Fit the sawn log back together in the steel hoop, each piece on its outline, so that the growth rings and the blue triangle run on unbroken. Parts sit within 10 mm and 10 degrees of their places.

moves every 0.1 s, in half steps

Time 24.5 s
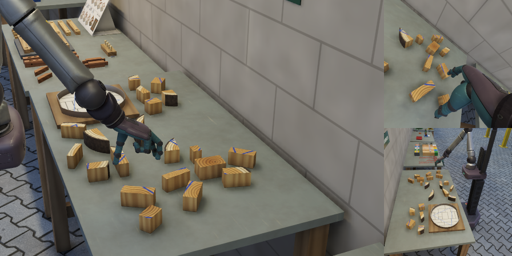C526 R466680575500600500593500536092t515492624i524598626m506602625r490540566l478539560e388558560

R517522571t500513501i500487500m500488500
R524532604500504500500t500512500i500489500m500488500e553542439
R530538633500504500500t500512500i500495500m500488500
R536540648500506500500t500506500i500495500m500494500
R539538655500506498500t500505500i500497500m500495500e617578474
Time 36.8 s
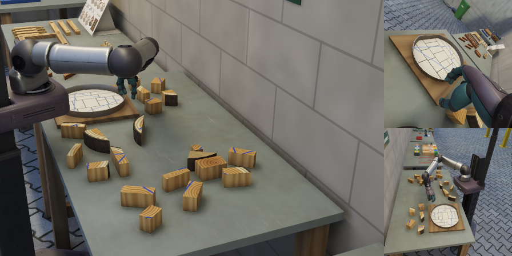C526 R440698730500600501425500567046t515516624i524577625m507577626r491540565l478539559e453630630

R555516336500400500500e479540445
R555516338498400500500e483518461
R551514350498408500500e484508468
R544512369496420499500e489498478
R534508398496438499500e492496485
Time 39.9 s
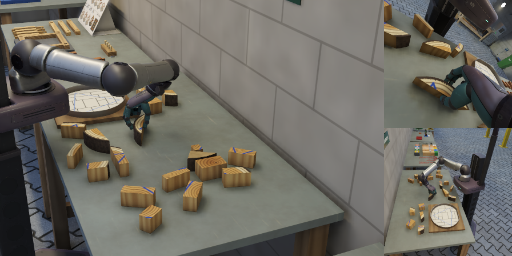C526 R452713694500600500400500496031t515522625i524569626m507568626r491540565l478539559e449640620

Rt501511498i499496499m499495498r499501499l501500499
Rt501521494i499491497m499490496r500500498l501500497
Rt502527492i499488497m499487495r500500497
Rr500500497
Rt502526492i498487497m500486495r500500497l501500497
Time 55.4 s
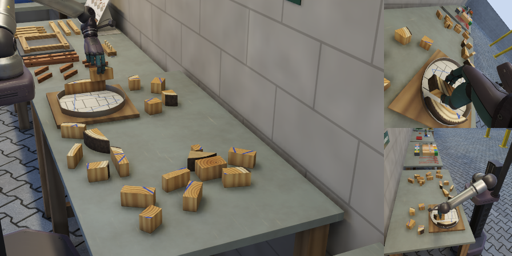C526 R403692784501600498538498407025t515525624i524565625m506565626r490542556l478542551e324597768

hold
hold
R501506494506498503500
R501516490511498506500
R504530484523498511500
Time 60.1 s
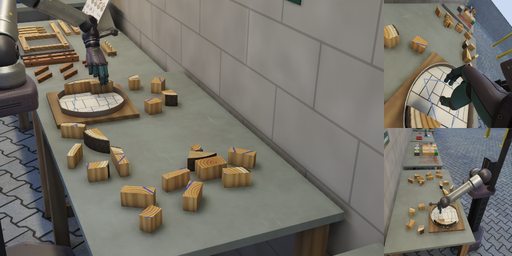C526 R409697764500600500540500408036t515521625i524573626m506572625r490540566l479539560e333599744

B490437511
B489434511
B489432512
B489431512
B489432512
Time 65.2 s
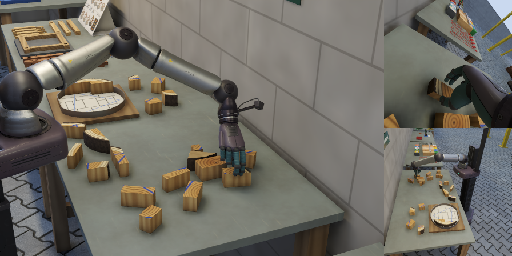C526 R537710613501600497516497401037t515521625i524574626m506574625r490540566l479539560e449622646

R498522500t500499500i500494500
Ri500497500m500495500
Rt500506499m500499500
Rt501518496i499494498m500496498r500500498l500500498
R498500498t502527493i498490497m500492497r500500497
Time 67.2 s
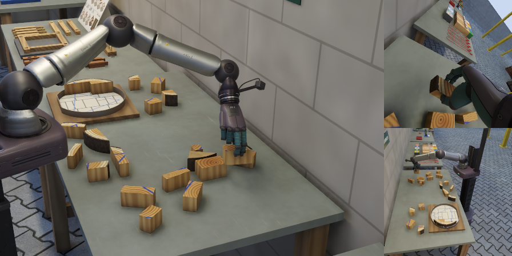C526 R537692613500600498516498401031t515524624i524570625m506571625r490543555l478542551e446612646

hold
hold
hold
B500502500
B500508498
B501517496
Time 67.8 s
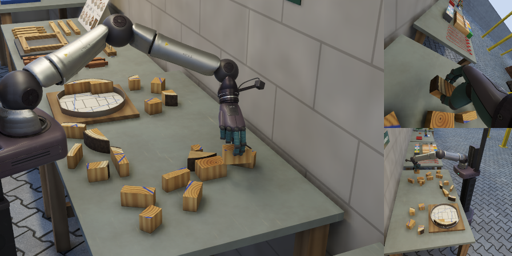C526 R536692613500600498516498401031t515524624i524570625m506571625r490543555l478542551e445611647

B502526495
B502534493
B502541491
B503548490
B504555489
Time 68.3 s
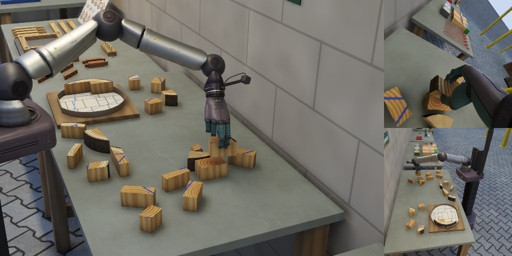C526 R524692626500600498513498401031t515524624i524570625m506571625r490543555l478542551e436611660

B504560487
B504564486
B504566486
B505568486
B505569485
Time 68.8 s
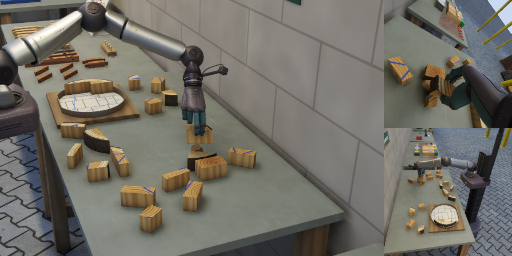C526 R506692648500600498507498400031t515524624i524570625m506571625r490543555l478542551e419611686

B505570485
R498498498 B504569486
B504566486
B504562487
R501498496 B504557488
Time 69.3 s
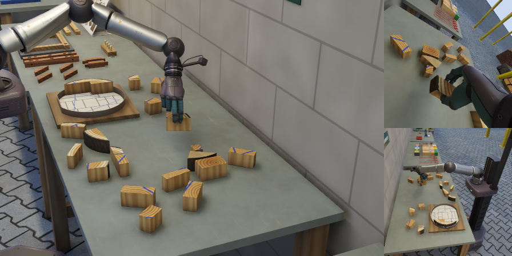C526 R488692670500600498502498400031t515524624i524570625m506571625r490543555l478542551e404611713

B504552489
B503546490
B502539491
B502531493
B502522495
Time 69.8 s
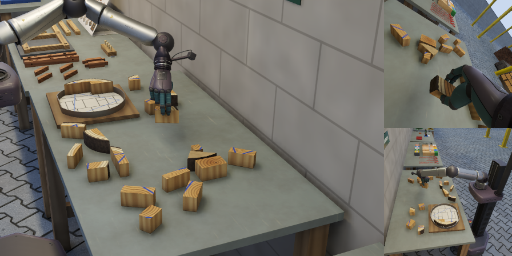C526 R479692684500600498499498400031t515524624i524570625m506571625r490543555l478542551e395611731

B501514497
hold
hold
hold
hold
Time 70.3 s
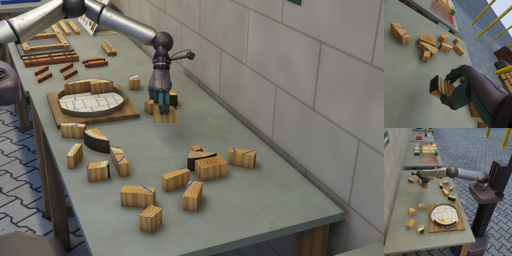C526 R478692685500600498498498400031t515524624i524570625m506571625r490543555l478542551e394611734

hold
R488498513500498500500
R476498531500496500500
R451496566500492500500
R426496597500488500500
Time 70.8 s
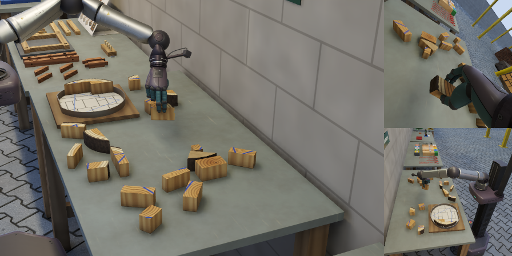C526 R474692691500600498501498400031t515524624i524570625m506571625r490543555l478542551e391610737

R408498623500486500500
R399498634500484500500
R394498639500482500500
R394498641500482500500
R392498641500482502500
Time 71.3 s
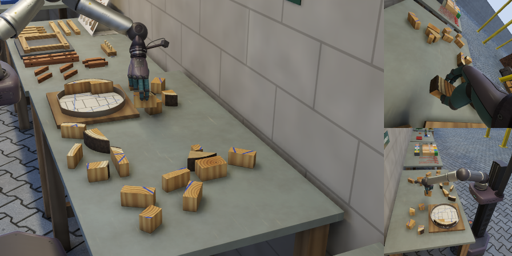C526 R454692718501600498512498401031t515524624i524570625m506571625r490543555l478542551e370602752

R394498641500482502500
R394500641500484502500
R394498641500484500500
R394500641500482500500
R394498641502482500500
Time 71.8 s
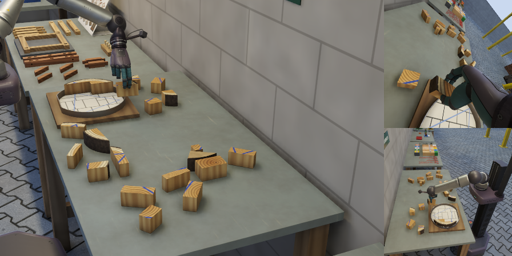C526 R434692747501600498524498403031t515524624i524570625m506571625r490543555l478542551e349599761

R394498639502482502500e406504523
R396498637502482502500e412510520
R404498626500484502500e425512516
R416500612500486500500
R436498582500490500500
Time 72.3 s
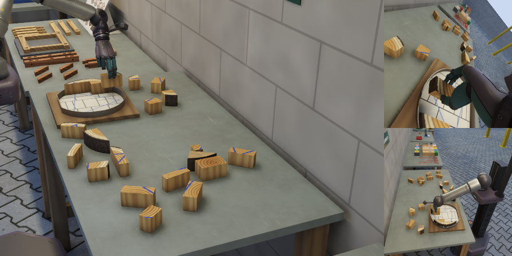C526 R415692773501600498535498406031t515524624i524570625m506571625r490543555l478542551e332600765

R456498557
R476498531
hold
hold
hold
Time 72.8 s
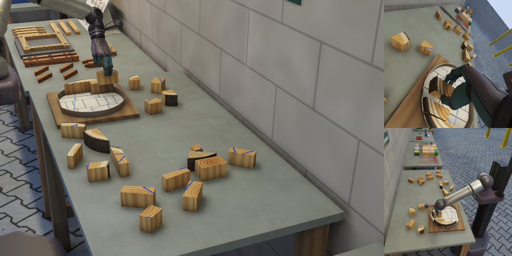C526 R411692779501600498536498407031t515524624i524570625m506571625r490543555l478542551e329601765

hold
R501500496506498503500
R503506494512498504500
R506520487523498509500
R509534481533498513500
R507546477538500515500
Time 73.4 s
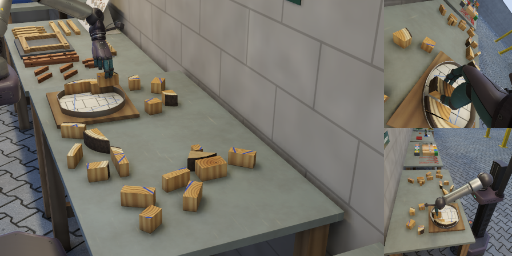C526 R412695778497600508537508408031t515524624i524570625m506571625r490543555l478542551e331598764

R507548481538500515500
R504544486531500512500
R501538494521500507500t502519495i498490498m500491497
R499530496512500504500t501507499i499496499m500497499
R498520498t500499500i500501500m500501500
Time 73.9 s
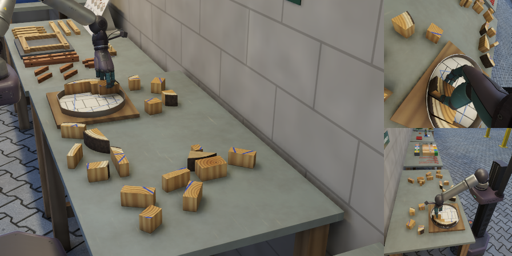C526 R412703777489596527536529411032t516524624i524571625m506571625r490543555l478542551e338594760

Rt500497500i501503500m500503500
Rt500496500i500504500m500504500
R499500496502500500500i500503500
R498498500i500501500m500501500
R495496507
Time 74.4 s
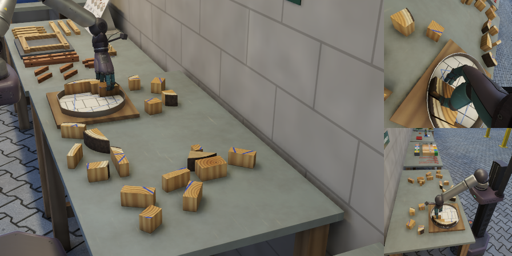C526 R412705777489595528536530412041t515519625i524575625m506575625r490543555l478542551e339594760

R492494517502500500500m500499500
R491494521
R492496517t500499500r500499502l500499501
R495498509r500498506l501497503
Rm500501500r500499504l500499504
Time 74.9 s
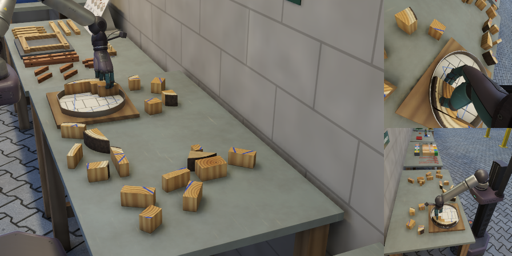C526 R411704780489595528536531412041t515518625i524574625m506574625r490542558l478541552e338594761

Rr500499503l500499503
Rr500500502l500500502
Ri499500500
Rr500500502l501500502
R498496498498500500500r500500502
R498484500483500494500
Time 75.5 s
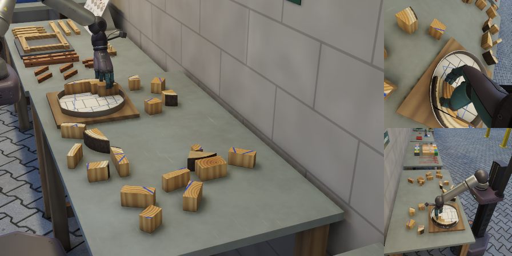C526 R411704780489595528536530412042t515518625i523575625m506575625r490541562l479540556e338594761

R497468504465500487500r500499501l500500501
R495458505454500482500t500501500r500499501l500500502
R495458507454500480500r500500502l500499502
R495468503466500485500r500500502l500500501
R498482502l500500501
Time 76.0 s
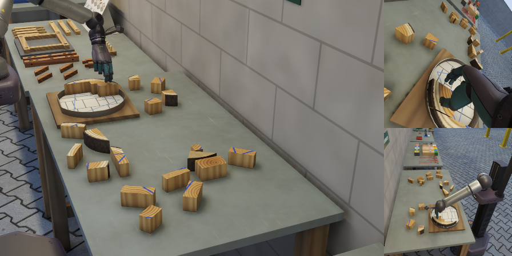C526 R410698781498600504538504407041t515519625i523575625m506575625r490541565l478539558e330602766

Rl501500501
hold
hold
hold
B496500500
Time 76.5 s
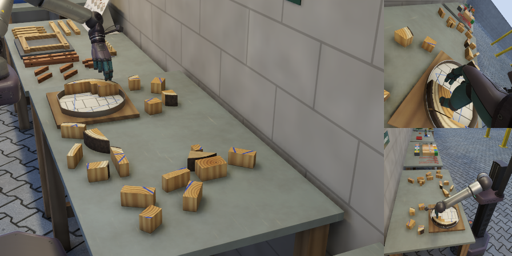C526 R411697781500600500537500407041t515519625i523575625m506575625r490541566l479539559e330604766

B485502500
B473505500
B469506500
B477504500
hold
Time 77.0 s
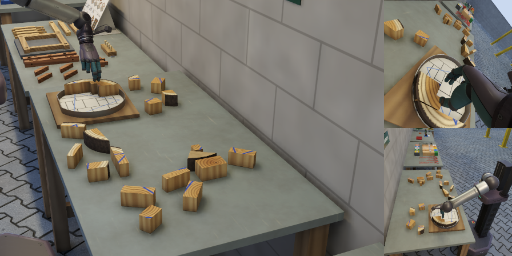C526 R398697776500600500538500407041t515519625i523574625m506575625r490541566l479539559e318603762

hold
hold
hold
hold
hold
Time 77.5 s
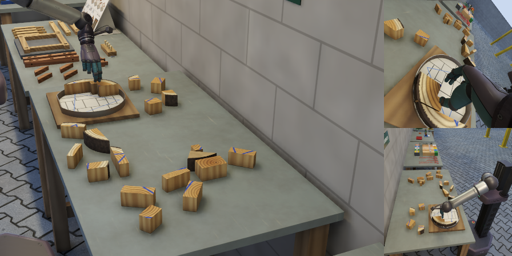C526 R400697777500600500537500407041t515519625i523575625m506575625r490541566l479539559e319604762

hold
hold
R504498482500504500500t500499500i500501500m500501500
R509498461498512500500
R523498422498524498500
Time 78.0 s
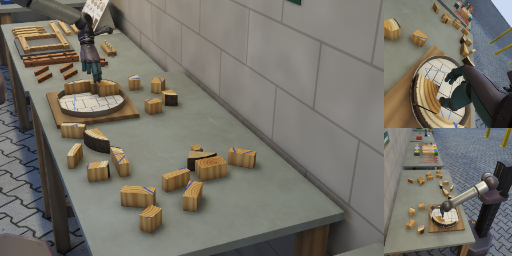C526 R401697774500600499534499406042t515518625i523575625m506576625r490541566l479539559e319603762

R534500388498536498500
R543500361498544500500
R547498345498548500500
R548498339498550500500
R549498337498552500500
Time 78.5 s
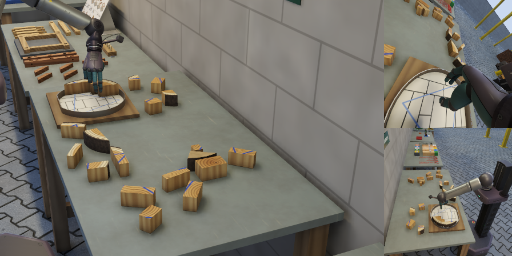C526 R409697746500600498505498400042t515518625i523575625m506576625r490541566l479539559e329601760

R549498335498552500500
R549498335500552500500
R549500335500552500500
R549498335500552500500
R549498335500552500500
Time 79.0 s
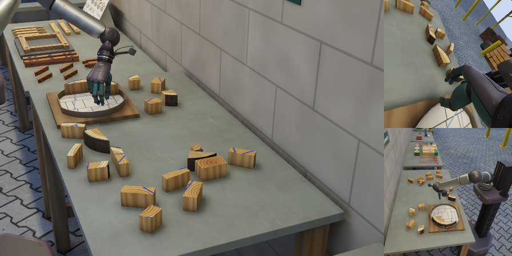C526 R419697715499600498470498405042t515518625i523575625m506576625r490541566l479539559e347601754

R549498335500552500500e612526449
R549500335500552500500e615530439
R549500335500550500500
R549500335500550500500
R549500335500552500500
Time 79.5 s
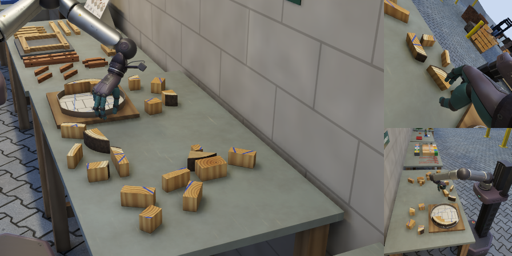C526 R429697683498600499439498421042t515518625i523575625m506576625r490541566l479539559e370606742

R549498335500552500500
R547500335498552500500
R547504337500550500500
R546510339500550500500
R542516352500546498500
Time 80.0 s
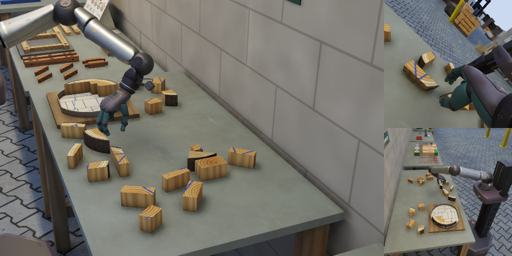C526 R438698654497600499417497444042t515518625i523575625m506576625r490541566l479539559e391615717

R536520370500540498500
R525518403500530498500
R517514432500522500500
R509510463
hold
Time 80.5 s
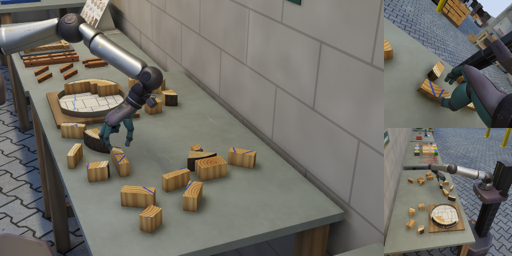C526 R444702635497600500407497463042t515518625i523575625m506576625r490541566l479539559e400624695

hold
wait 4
R498496502
R497496504
hold
hold
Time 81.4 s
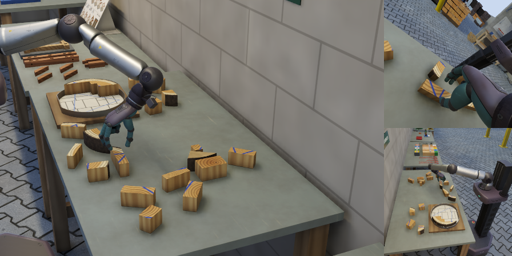C526 R444702634497600499407497463042t515518625i523575625m506576625r490541566l479539559e400624695

hold
hold
R498508500
R498520500
R498534502
R498544502t500505500i500495500m500495500
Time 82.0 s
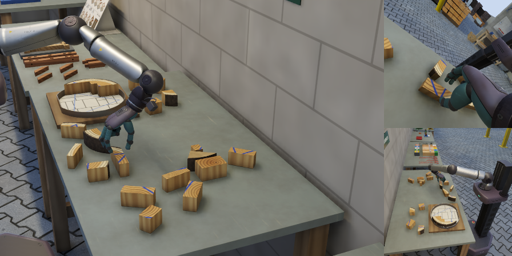C526 R444705635497600499407497463042t515518625i523575625m506576625r490541566l479539559e400625695

R498546502
R496544499t500505500i500495500
R498532500t500505500i500495500m500495500
R498522500i500495500
Rt500499500i500495500m500496500
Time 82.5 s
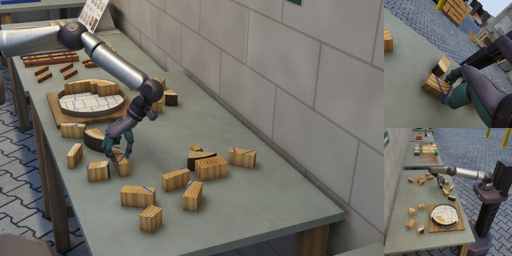C526 R444712635497600499407497463029t515524625i524568626m506568625r490541566l479539559e401630693

R498504502500500498500i500499500m500495500
R498502502t500505499i500498500m500499500
Rt501517496i499494498m500496498r500500498l500500498
Rt502526492i499489496m500492496r500500497
Rt502527492i498487496m500489496l500500497
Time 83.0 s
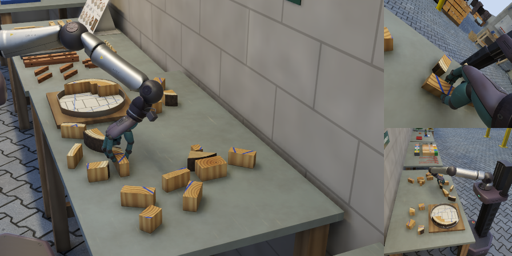C526 R444713635498600500407498463025t515526624i524567625m507567625r490541564l479539558e401630694

Rr500500497
Rt502525492m499489496r500500497l501500498
R496496499i499486496l501501498
R496484499r500500497l501501498
R498468500e497490510
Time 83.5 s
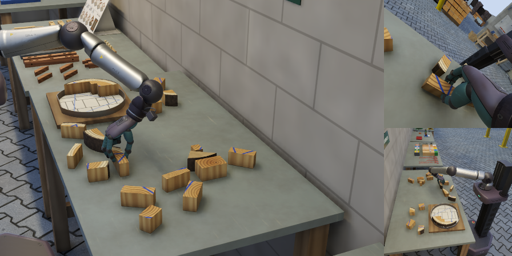C526 R444712635498600500407498463025t515527624i524566625m506567625r491541560l479540554e401630694

R498444500r499500497l500500498
R495426503
R490416515498496500500t503525492r499501498l500500498
R481414534498488500500
R464424572500476500500
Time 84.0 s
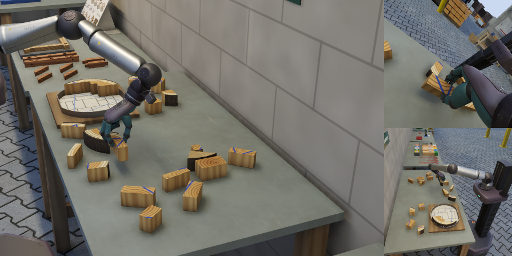C526 R442698638498600499408498460025t515526624i524566625m506567625r490541557l479540552e399622699

R445440609500466500500r500501499l500501499
R431462636500456500500
R423480651500452502500
R420492655500450502500r500502499
R420496657500450502500e376452636
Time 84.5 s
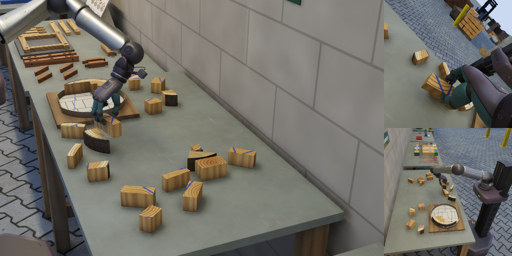C526 R430692665499600499424498435025t515526624i524566625m506567625r490543556l478541551e383607726

R420498657500448500500
R420498657500448500500
R420498657500448500500
R420500655500450502500
R420500655500450502500
